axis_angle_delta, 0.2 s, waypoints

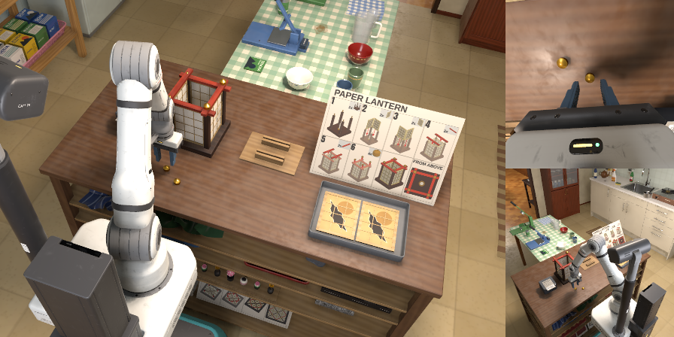R 464 121 55, 0 0 -100, 0 100 0, 40. Base. Camera -476 -407 1282, 63 16 -76, 31 -95 6

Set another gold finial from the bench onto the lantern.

position: 0.2 0.0 -1.9
base: 0.0 0.0 0.0
